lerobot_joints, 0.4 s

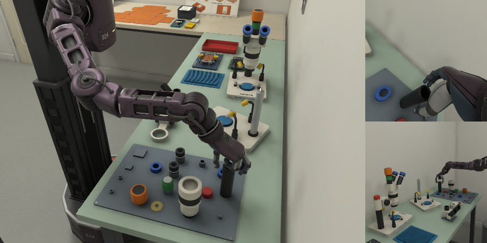R joints 58 46 -50 60 59 -54 7, 636 -357 106, 1 0 -100, 100 1 1, 50, tips 12 8 105, 20 71 106, 5 71 105, -8 33 56, -18 32 50. Torso joints 693. Base. Camera 672 -918 651, -23 78 -59, 96 28 0
{"j1.pos": 57.6, "j2.pos": 45.8, "j3.pos": -50.0, "j4.pos": 59.6, "j5.pos": 59.2, "j6.pos": -54.3, "j7.pos": 6.6, "grip.pos": 62, "thumb_x.pos": 12.4, "thumb_y.pos": 8.0, "thumb_z.pos": 104.6, "index_x.pos": 19.5, "index_y.pos": 70.6, "index_z.pos": 105.8, "middle_x.pos": 5.2, "middle_y.pos": 70.8, "middle_z.pos": 105.4, "ring_x.pos": -8.4, "ring_y.pos": 33.4, "ring_z.pos": 55.6, "little_x.pos": -18.0, "little_y.pos": 32.4, "little_z.pos": 50.1, "t1.pos": 693.1, "forward.pos": 0.0, "left.pos": 0.0, "turn_left.pos": 0.0}

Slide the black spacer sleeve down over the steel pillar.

{"j1.pos": 57.6, "j2.pos": 45.8, "j3.pos": -50.0, "j4.pos": 59.6, "j5.pos": 59.2, "j6.pos": -54.3, "j7.pos": 6.6, "grip.pos": 46, "thumb_x.pos": 12.4, "thumb_y.pos": 14.7, "thumb_z.pos": 104.6, "index_x.pos": 19.5, "index_y.pos": 63.6, "index_z.pos": 105.8, "middle_x.pos": 5.2, "middle_y.pos": 62.4, "middle_z.pos": 105.4, "ring_x.pos": -8.5, "ring_y.pos": 33.4, "ring_z.pos": 55.0, "little_x.pos": -17.7, "little_y.pos": 32.4, "little_z.pos": 50.2, "t1.pos": 693.1, "forward.pos": -0.1, "left.pos": 0.1, "turn_left.pos": 0.0}
